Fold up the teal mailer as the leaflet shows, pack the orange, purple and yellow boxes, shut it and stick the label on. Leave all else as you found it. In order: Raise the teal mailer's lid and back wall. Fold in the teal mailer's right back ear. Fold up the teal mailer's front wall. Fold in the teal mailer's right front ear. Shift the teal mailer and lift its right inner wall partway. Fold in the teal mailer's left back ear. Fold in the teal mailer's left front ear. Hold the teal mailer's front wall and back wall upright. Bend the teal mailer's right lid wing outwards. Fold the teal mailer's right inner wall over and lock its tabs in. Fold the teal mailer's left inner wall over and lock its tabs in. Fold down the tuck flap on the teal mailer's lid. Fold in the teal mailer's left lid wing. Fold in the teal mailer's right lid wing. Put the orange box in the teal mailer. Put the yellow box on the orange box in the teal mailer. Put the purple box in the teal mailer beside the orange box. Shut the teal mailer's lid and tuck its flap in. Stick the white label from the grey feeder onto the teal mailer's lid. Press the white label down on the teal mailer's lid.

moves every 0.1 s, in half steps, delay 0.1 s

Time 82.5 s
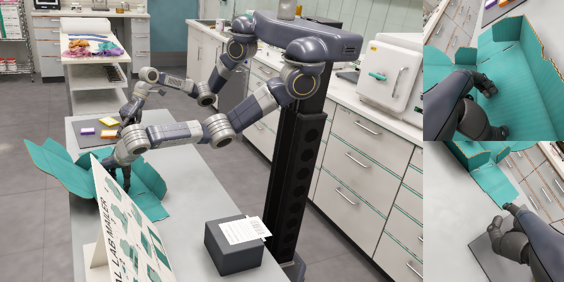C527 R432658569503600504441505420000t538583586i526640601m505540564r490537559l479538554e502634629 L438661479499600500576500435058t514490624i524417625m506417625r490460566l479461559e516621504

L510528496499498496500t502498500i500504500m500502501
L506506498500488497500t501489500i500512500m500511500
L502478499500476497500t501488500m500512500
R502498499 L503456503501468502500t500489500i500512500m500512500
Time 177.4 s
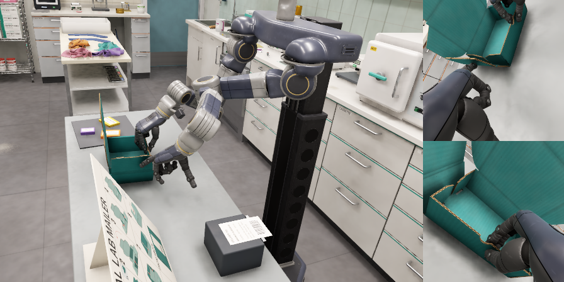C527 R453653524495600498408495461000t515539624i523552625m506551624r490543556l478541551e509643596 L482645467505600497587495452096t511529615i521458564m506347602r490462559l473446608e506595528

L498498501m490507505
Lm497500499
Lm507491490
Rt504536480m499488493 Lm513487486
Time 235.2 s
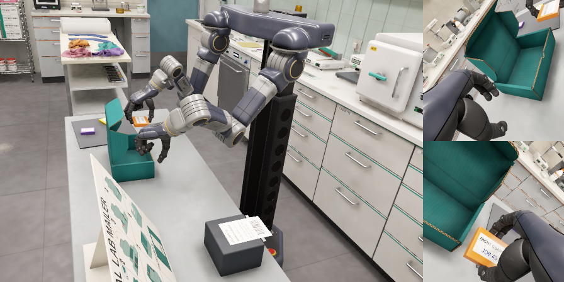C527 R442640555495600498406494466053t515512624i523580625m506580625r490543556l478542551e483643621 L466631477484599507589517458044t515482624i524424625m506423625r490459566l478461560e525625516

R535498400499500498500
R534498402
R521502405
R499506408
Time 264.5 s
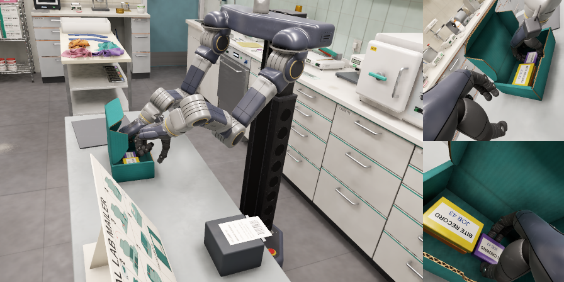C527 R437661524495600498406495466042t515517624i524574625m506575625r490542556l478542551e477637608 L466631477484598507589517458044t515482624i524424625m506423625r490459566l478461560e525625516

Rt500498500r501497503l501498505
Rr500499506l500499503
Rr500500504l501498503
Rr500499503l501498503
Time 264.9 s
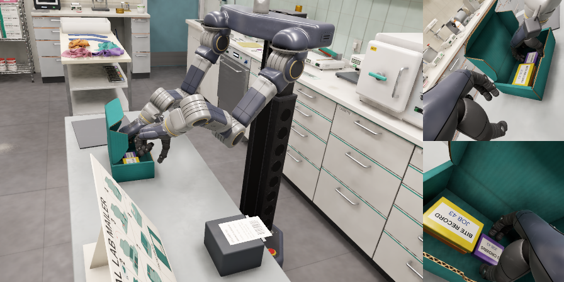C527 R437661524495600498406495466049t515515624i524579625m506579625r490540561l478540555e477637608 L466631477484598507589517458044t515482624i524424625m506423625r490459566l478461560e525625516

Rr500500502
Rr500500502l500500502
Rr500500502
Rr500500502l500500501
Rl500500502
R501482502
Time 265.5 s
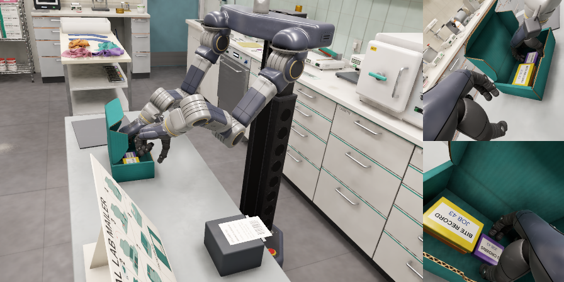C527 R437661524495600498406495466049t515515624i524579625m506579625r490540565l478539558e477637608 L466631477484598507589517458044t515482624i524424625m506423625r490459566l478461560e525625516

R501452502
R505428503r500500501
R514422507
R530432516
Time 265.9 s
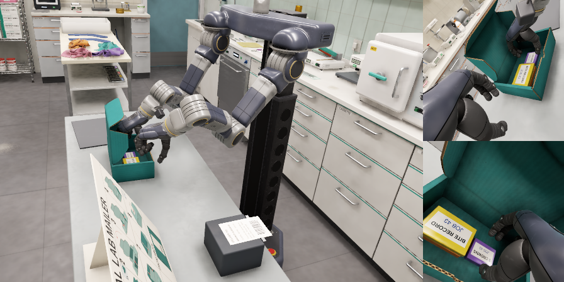C527 R437652525495600498406495466049t515515624i524579625m506579625r490540566l478539560e475635606 L465631477484598507589517458044t515482624i524424625m506423625r490459566l478461560e525625516

R556452531498498501500
R556470546498490504500
R532480557497478505500
R504488563495472507500
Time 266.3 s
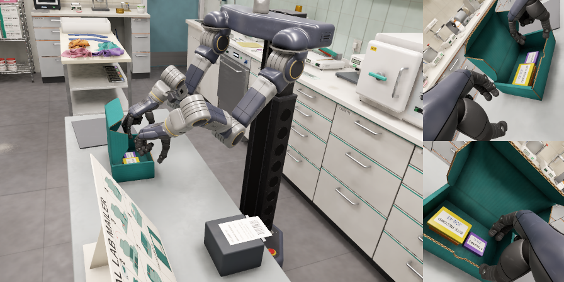C527 R447640530494600497407493463049t515515624i524579625m506579625r490540566l478539560e476636607 L466631477484598507589517458044t515482624i524424625m506423625r490459566l478461560e525625516

R490492562494470508500
R488492559494468508500e531524566
R486492557494468508500
R483492557494470508500
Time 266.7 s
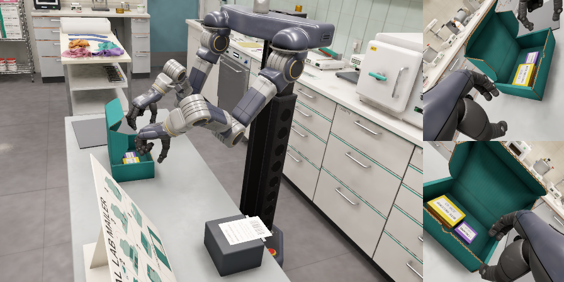C527 R446638543489599490419486444049t515515624i524579625m506579625r490540566l478539560e483643621 L465631477484598507589517458044t515482624i524424625m506423625r490459566l478461560e525625516

R483492557494470508500
R485492556494470508500
R485492556494470508500
R489492545495476507500
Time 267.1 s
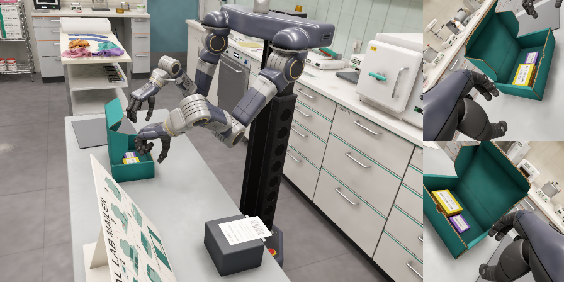C527 R442636555486598483435478427049t515515624i524579625m506579625r490540566l478539560e494646631 L466631477484598507589517458044t515482624i524424625m506423625r490459566l478461560e525625516

R496496522498488504500
R500500506
hold
hold
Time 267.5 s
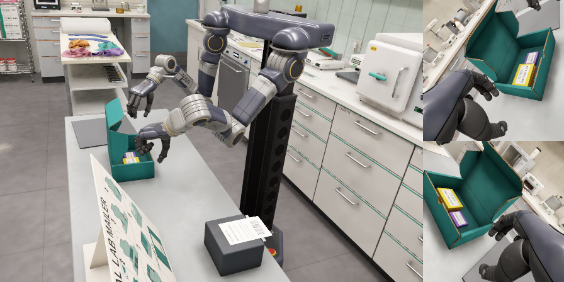C527 R440635561485597479444474421049t515515624i524579625m506579625r490540566l478539560e498647633 L465631477484598507589517458044t515482624i524424625m506423625r490459566l478461560e525625516

hold
R500502503493488501500 Lt500505500i500495500m500496500
R495506504484474503500t501508499i500496499m500496499r500500499l501501499 Lt500506500i500494500m500494500
R494508505481470503500t500503500i500498500m500497500r500501500l501500500
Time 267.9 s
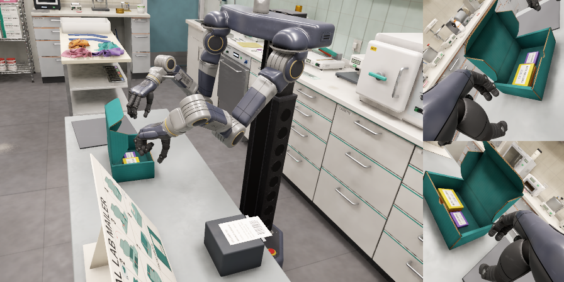C527 R440636561486596477447473420049t515515624i524579625m506579625r490540566l478539560e499647633 L465631477484598507589517458046t515483624i524423625m506422625r490459566l478461560e525625516

R494508505481470503500t501510499i499495500m500495499r500500499l500500499
R494506505481472503500t500498501i500500501m500500501r500500501l500500501
R494506505481472503500
R495508504481470503500
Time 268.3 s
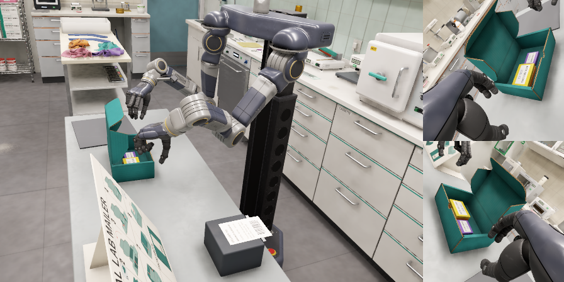C527 R438637561491591461467460415037t516522624i523575625m506575625r490540566l479539559e502648633 L465631477484598507589517458055t515488624i524418625m506418625r490459566l478461560e525625516

R494508502481470503500
R493506504481470503500r500500499
R493506504481470503500l500500499 L498492501500498500500
R493508504481472503500 L484462500501488502500
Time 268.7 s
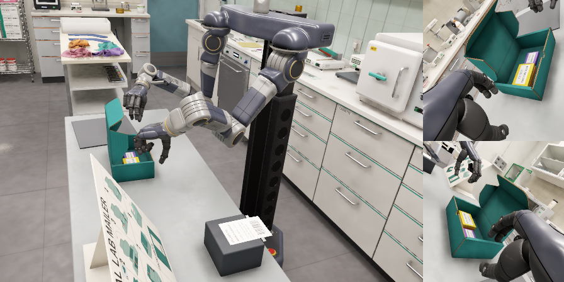C527 R437639561500585447488447416043t515518625i524576626m506576626r490540567l479539560e499647634 L465631477484598507589517458055t515488624i524418625m506417625r490459566l478461560e525625516

R494508502483472502500 L466430501501476504500
R494510500483470502500 L453420507500474506500
R496512495481470503500 L445426516501476504500
R499516487481472503500 L437440528501480504500
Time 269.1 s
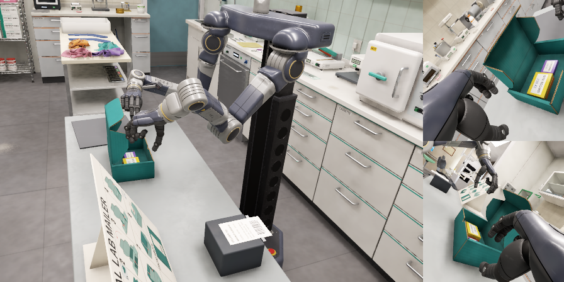C527 R436641561511577437507436423043t515518625i524576626m506576626r490540566l479539559e492646635 L458619477481598505594520471055t515488624i524418625m506417625r490459566l478461560e520620516

R503520476484476503500 L429454538501484504500
R509526465491484502500 L428462545500488503500
R515528460 L427466548500490503500e467472529
R513526473 L426468549500490503500
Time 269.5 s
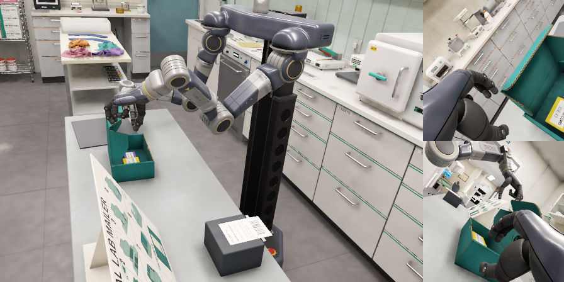C527 R436645555521570431521428434043t515518625i524576626m506576626r490540566l479539559e486644634 L443608485479598504596522483055t515488624i524418625m506417625r490459566l478461560e513614520

R508524491500500500500 L427468550500490503500
R503520497 L435474557500486503500
R503516500 L447484565500480503500
R503514500 L461496571500474503500
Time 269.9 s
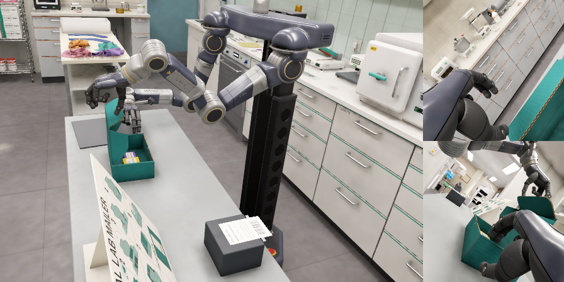C527 R438651552522570432521428434043t515518625i524576626m506576626r490540566l479539559e486644633 L426602496477597502597523491055t515488624i524418625m506417625r490459566l478461560e507608526

R503514500 L474502576498472501500
R504518499m500498499 L479506577498470501500
R503520497i500498499 L481506570500472500500
R505518496m500494499 L489506542500482500500
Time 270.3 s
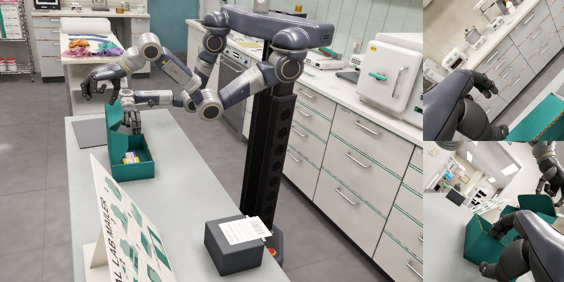C527 R437652552522568430521427435047t515517625i524579626m506581626r490540566l479539559e487645633 L419602512476597497596524512055t515488624i524418625m506417625r490459566l478461560e507612537

Ri499495499m500492499 L496502511
Ri499493499m500490499
Rm500489500
R505516496i499492500m500488500
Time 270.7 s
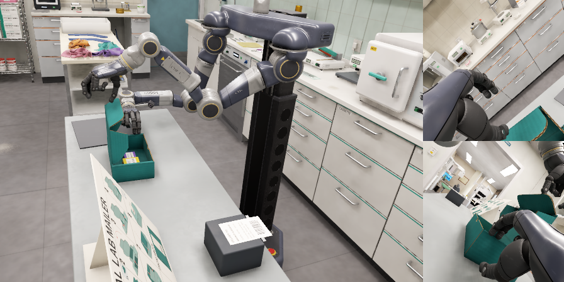C527 R437653552522568430521426436049t515517625i524580625m506582625r490540566l479539559e487645633 L417603518477597495595524520055t515488624i524418625m506417625r490459566l478461560e507612541

Rm500488500
Ri499492500m500487499
Ri500491499m499486498 L502500496
Rm499485498
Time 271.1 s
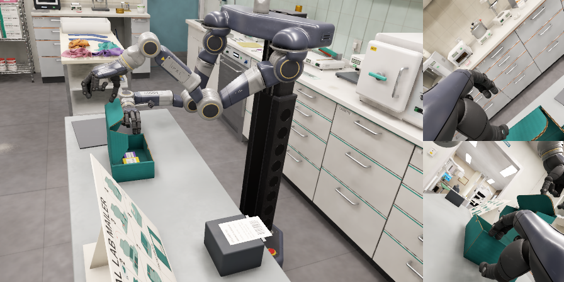C527 R437653552522567429521426436048t515517625i524579626m507581626r490540566l479539559e487645633 L417603518477597495595524519055t515488624i524418625m506417625r490459566l478461560e507612541

Ri499491499m499484498 L500500497
Ri499491499m499484497
Ri499491499m500483497
Ri500491499m500483497 L508508501
Ri500490499m500482497 L521522503502500499500
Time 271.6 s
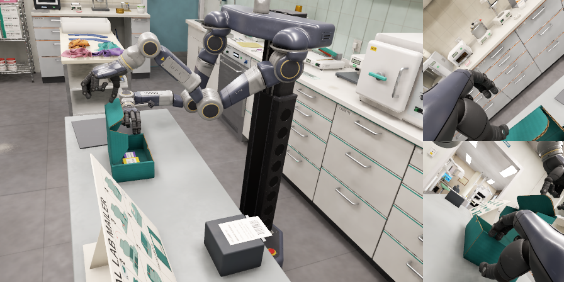C527 R438652552522567429521426436046t515517625i523578625m506580626r490540566l479539559e487645633 L417603517477597495595524519055t515488624i524418625m506417625r490459566l478461560e507612541

Rm499482496 L531530508503500495500
Rm499481496 L535528509502500490500
Rm499481496 L537526512501500486500
L539528514502500485500t500501500
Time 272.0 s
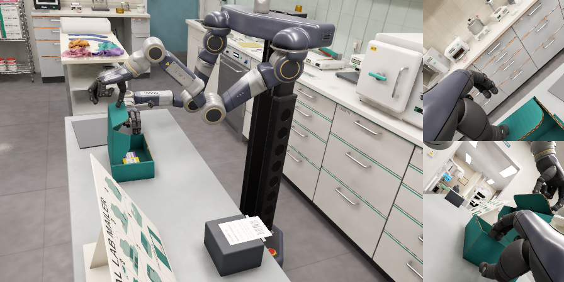C527 R437652552522567429521426436046t515517625i524577625m506579626r490540566l479539559e487645633 L423608519480598496596520520055t515488624i524418625m506417625r490459566l478461560e510617542

Rm499480496 L536532514504500483500e508510512
Rm499480495 L535534512504500483500t500502500
L533538511504500483500t500503500
L529540509504500483500
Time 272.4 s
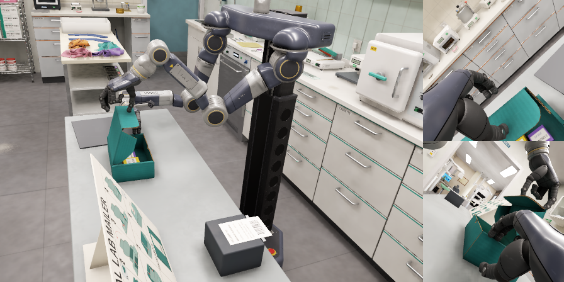C527 R438652552522567429521426436045t515517625i524576625m506579626r490540566l479539559e487644633 L431615522492600498598508520054t515487624i524418625m506417625r490459566l478461560e512620544

Rm500479494 L526540509502500485500t500503500
L521540506501500489500
L515540505502500493500
L514540504502500493500t500499501
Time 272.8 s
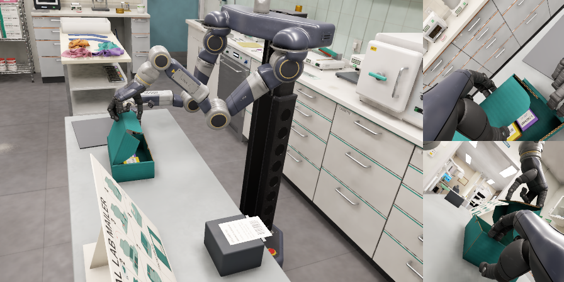C527 R437652552522567429521426436045t515517625i524576625m507578626r490540566l479539559e486644633 L437623524503600500598497520059t515491624i524417625m506417625r490459566l478461560e515623545

Rm499478493 L513538502500500497500t500494500i499503500m500502500l501500499
L507536502500500506500t500488500i499504500m500503500r500500498l501499498
Ri499492499 L504536502498502513500
Rm499478493 L502536499496502517500r500500498l500500498
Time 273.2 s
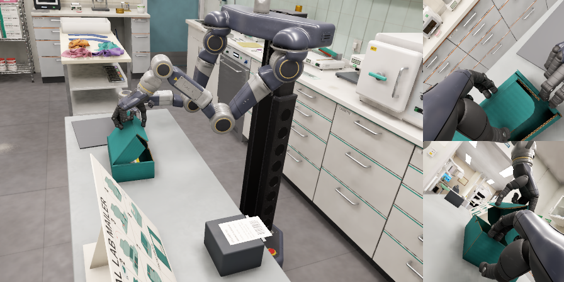C527 R437652552522567429521426436044t515517625i524576625m507578626r490540566l479539559e486644633 L440631525503600501598497521059t515492624i523417625m506418625r490459565l479461559e520628545

L502536499497500518500t500493500i500503501m500503500r500500498l500500498
Rm499477493 L503534500496500520500i500503500
R503522497i499493499 L506530500494500521500m500502500
L508528501496500522500r500499498l500499498
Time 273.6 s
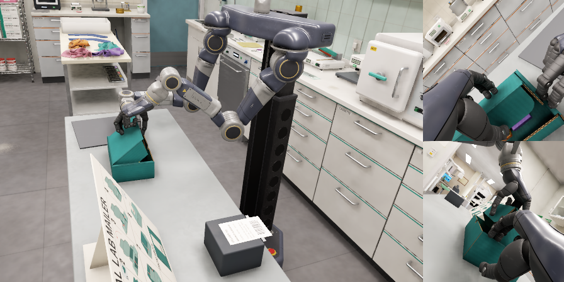C527 R438652552522567429521426436044t515517625i524575625m506578626r490540566l479539559e486644633 L440637525489599498597512520055t515489625i523419625m506419625r490459563l479461557e530636546

Rm500477492 L510528502496500522500i501500500
L511528501496500522500t499494499r500500497l500499498
Ri500494499 L508524501497500518500t499496499i500499500m500500501r499500498
Lt499498500r499500500
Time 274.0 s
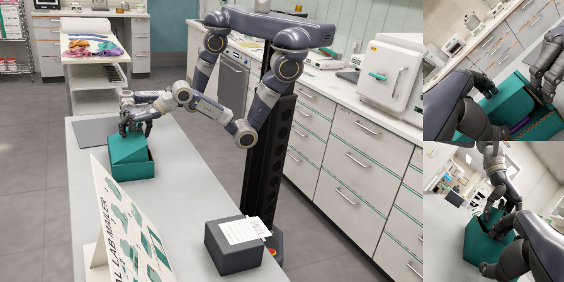C527 R438652552522567429521426436044t515517625i523575625m506577625r490540566l479539559e486644633 L442641526471595494593530519055t515489625i524419625m506419625r490459560l478459555e544643547

Ri500495499 L500508500t499498500m500500501l501501501
L497506500500500500500t499498500i500500501r500500502l501501502
Rm499477492 Lt499495500m500502500r500500502
Ri499496500 Lt500491499i500502500m500504499r500500501l501500500
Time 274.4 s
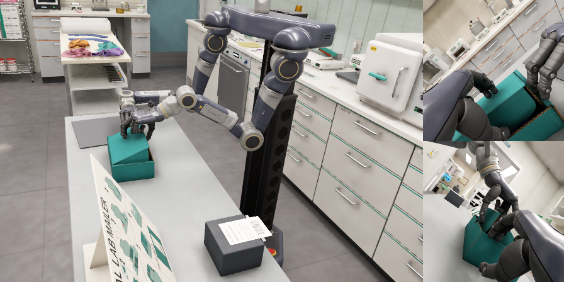C527 R438652551522567429521426436043t515517625i524575625m506577625r490540566l479539559e486644633 L443642526466594493592534519059t515491624i524418625m506417625r490459561l479460555e548644547

R503522500 L497504497500500497500t500493500m500503500r500500499l500500499
R503516500 L496502498502500487500t500498500i500501500m500501500r500500499
R500508500i500497500 L496502498506500473500t500502500i500499500m500499500l500500501
R498498501m500477492 L496502498506500468500l500500501
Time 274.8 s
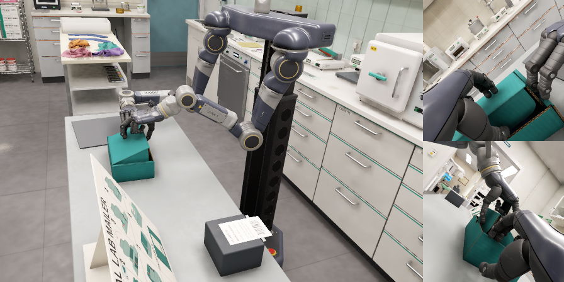C527 R438652551522567429521426436043t515517625i523574625m505576625r490540566l479539559e486644633 L443642526469595494593531519059t515491624i524418625m506417625r490459561l479460555e546644547

R494492508e492496509 L497502500505500466500
R486484515i501502501m501495499 L497504500507500465500
R480478517i501503500m501516506 L500504500508500467500t500494500i500502500m500501500r500501505l501501503
R486484512i500503500m501520507 L501508502505500472500t500488500i500505500m500504500r500500503l501500502
